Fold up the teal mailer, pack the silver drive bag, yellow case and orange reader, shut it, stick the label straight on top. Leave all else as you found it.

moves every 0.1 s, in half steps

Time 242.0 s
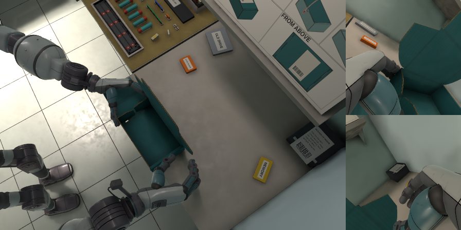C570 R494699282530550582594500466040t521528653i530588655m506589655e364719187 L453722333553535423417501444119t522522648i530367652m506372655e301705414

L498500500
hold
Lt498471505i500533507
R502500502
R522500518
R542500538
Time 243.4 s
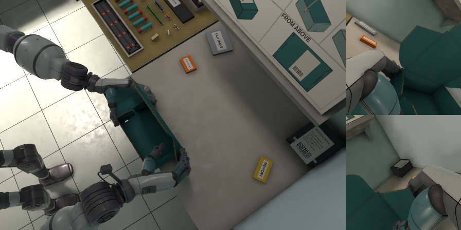C570 R487700291530550582594499466042t521528653i530588655m506592655e359723193 L453722333552535422417501445119t520522648i531368653m506372655e301705414

R452500532m500495499
R464496548m500495499
R478500558i500496499
R490502562i500494499m500501500e510510546 Lt502472505i499532507
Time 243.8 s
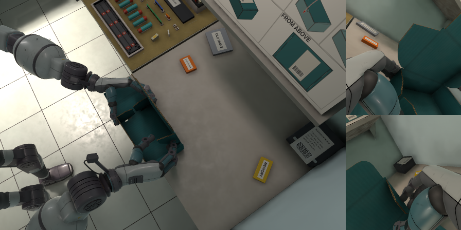C570 R477700299530550581594499465043t521527653i530595656m506587654e355727200 L453722334553535423417501444119t521522648i529367652m506372655e300705414

R500506558i500490498
R510504548i500493499
R508504530 Lt497472505
R502500508
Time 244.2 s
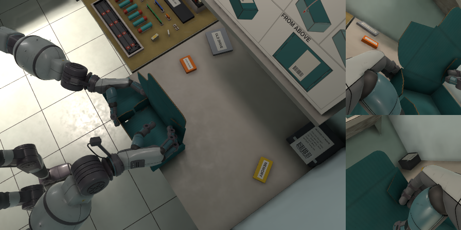C570 R478701309530550582594500466039t521527653i530585654m506588654e357729208 L453722333554535423418501443119t524522648i529366652m505373655e301706413

R486496470i500501500
R470494434t501501500i500501501m500499500
R454494414t501505500i500498501m500496500 Lt496473505
R444494418498498500500t500508500i500495501m500492500e450480406
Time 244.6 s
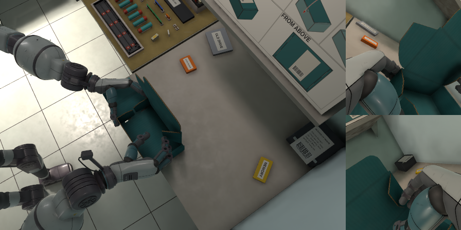C570 R474700300530550582594500466038t521528653i530585654m506588654e351727197 L453722333553535423418501443119t523523648i529367652m506373655e301706413

R458498462482484502500t500511500i500491500m500490500e510460408
R478504516462466504500t500510500i500495500m500490500
R498508550450456504500t500504500i500494500m500495500
R506514560446454506500t500504500i500497500m500497500e642438492
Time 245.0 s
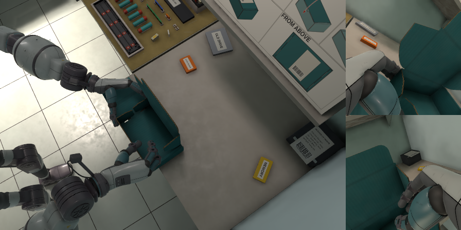C570 R465701297513568572599495486016t522540653i529577655m506576654e363717182 L453722333553535423417501444119t522523647i530367652m506374655e301705414

R506516560446454506500t500504499i500496499e634444524
R504522558446454506500t500501500i500499500e624446536
R504540548462468504500t500501500e580468536
R506564540e520502530 Lt497474505i500532507
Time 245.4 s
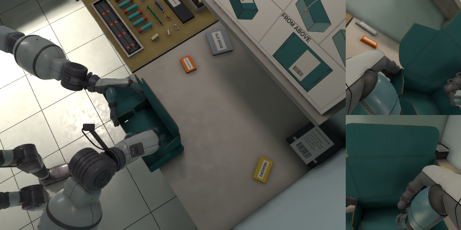C570 R465706307494588546599499515012t522542653i529574654m506575654e387707189 L453722333553535423417501444119t522523647i530367652m506374655e301705414

R504574530498496500500
R502564518
R502552508
R502538504
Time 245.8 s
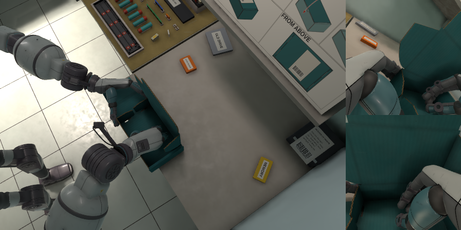C570 R466722312492590543598500518012t522542653i529574655m506575654e384711192 L453722333553535423417501444119t521523647i530368653m506374655e301705414

R502528502
R500524502
R498518500
hold
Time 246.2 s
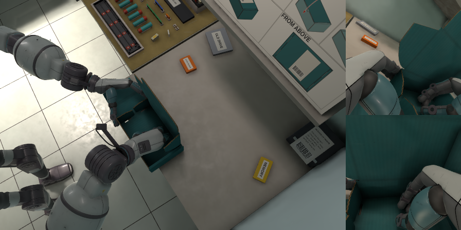C570 R467726313493590543598499518011t522542653i529574655m506573653e382712192 L453722333553535423417501444119t521523647i530368653m506374655e301705413

Rm499502502 Lt499475505m500512501
hold
Rm499502503 Lt499479505i500526506m500511501
R498514500 Lt499491502i500511503m500504500
Lt500499500i501500500m500499500
Rm499504504 Lt500499500i500499500
Lt500499500m500498500
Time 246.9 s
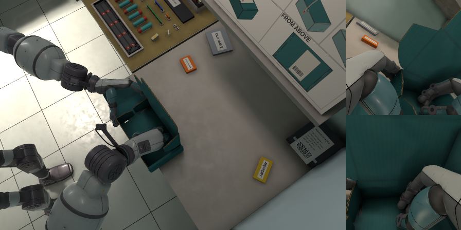C570 R467726313493590543598498518011t521542653i529574655m506572653e382712192 L453722333553535423418501443119t520526646i529366652m506373656e301706413

Rm499505504 Lt501500500i501499500
Rm500506503 Lt502501499i501498499m500497499
Lt503504497i501493495m500492495
Rm500506503 Li501489492m500489493
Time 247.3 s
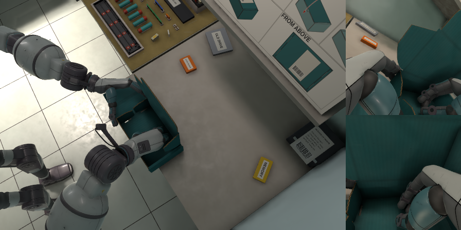C570 R466726313494590543598498518011t521542653i529574655m506572654e382712192 L453722333553535423417501444119t521528645i530363651m506369654e301705414

Rm499507504 Lt500501498i501491493
L500500502t499498501i500499499
Rm499508504 L494498512t500496502i500504503
L484494526t503496502m500499500
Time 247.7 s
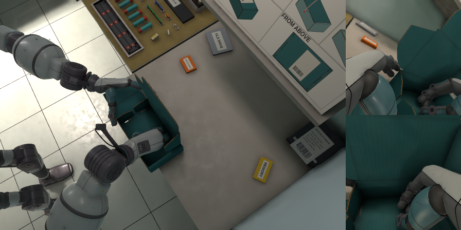C570 R466726313494590543598498518011t521542653i529574655m506573654e382712192 L452721334553536423417501444119t522527644i530358646m505361649e300704414

L480492532t501496502
Rm499509504 L478492532t499500500i500503501
L480492526506514496500t498497502i500506503m500504503
L480488518512530490500t499494504i500509505m500508505
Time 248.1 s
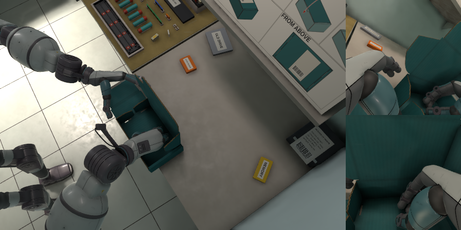C570 R466726312493590543598498518011t521542653i529574655m506573654e382712192 L447719340550536422415504447119t522525646i530362649m505360649e296698421

L482486514516536488500t500490505i500510505m500511505
Rm499509504 L482488514516536490500t500489505i500511504m500511503
L484488512514534490500t500489504i500511502m500511501
L484486510514532490500m500511500
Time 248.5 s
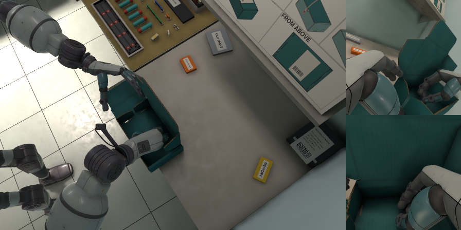C570 R466726313493590543598498518011t521542653i529574655m506573654e382712192 L442717342533542416406516471118t521513652i530376654m506374654e303677436

L484488510514532490500t500494502i500508500m500511500
Rm500510504 L484486512514534490500t500495501i500508500m500511500e546404536
L482486512516536490500t500495500i500510500m500511500e544416526
L478488512518540488500t500493500i500510500m500505500e538426520
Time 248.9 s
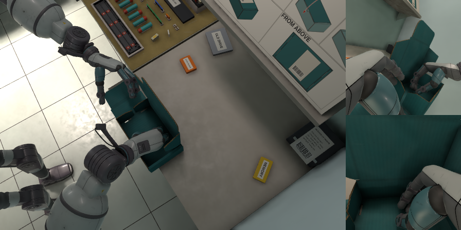C570 R466726312493590543598498518011t521542653i529574655m506573654e382712192 L438714344519548414404525493100t521506653i530385654m506386654e311659444

L474488512522544484500t500491500i500506500m500505500e536430516
Rm499510505 L470492514528544474500t500490500i500504500m500504500
Rm499511505 L466504512532540460500t500489500i500502500
L460516512534534448500t500494500i500507500m500503500
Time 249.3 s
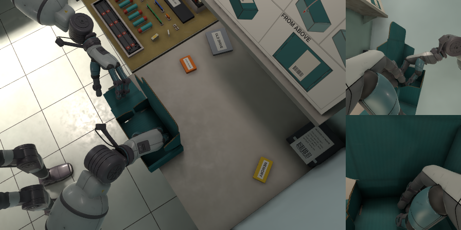C570 R466726312493590543598499518011t521542653i529574655m506573654e382712192 L429713347504564423415543531080t521494653i530393654m506394654e314649446

L458522510534532444500t500501500i500501500m500501500
L458522510532532444500t500499500
Rm499511505 L460524512532530444500t500498500
L460524512532530444500
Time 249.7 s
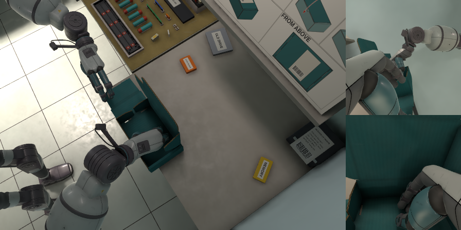C570 R466726312493590543598499518012t521542653i529574655m506574654e382712192 L421718349517576437444560557077t521492653i530395654m506395654e306653447

Rm498511505 L460522510532530444500
L464524510534530444500
L470524506534530444500
Rm499511505 L474528508536524446500
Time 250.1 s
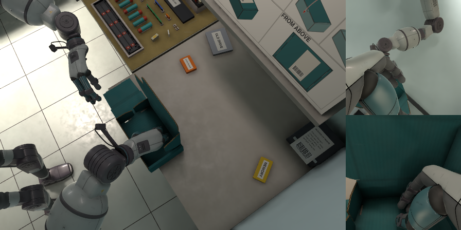C570 R466726313493590543598499518012t521542653i529574655m505574654e382712192 L413723352542577452491556583075t521490653i530395654m506395654e298655447

L474538506540508450500
L480544504544490452500
Rm499512506 L488550502546480452500
L498552500546474452500
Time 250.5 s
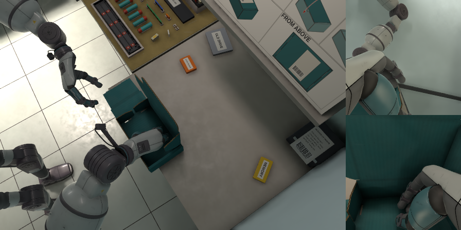C570 R466725313493590543598498518012t521542653i529574655m505574654e382712192 L410732354571567479504526597075t521490653i530394654m506395654e289655448

L504554500546472452500
Rm500512505 L506544500538476460500e506522492
L504524500520486478500e504518492
Le502506498
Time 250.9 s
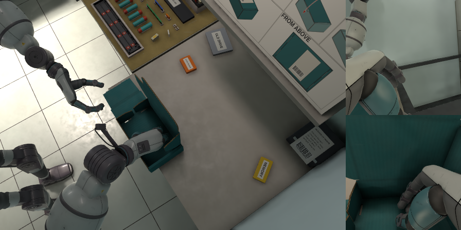C570 R466725312493590543598499518012t521542653i529574655m506574655e382712192 L411739356588547507492500600075t521490653i530394654m506395654e288659446

hold
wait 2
Rm499513504
hold
L504502500
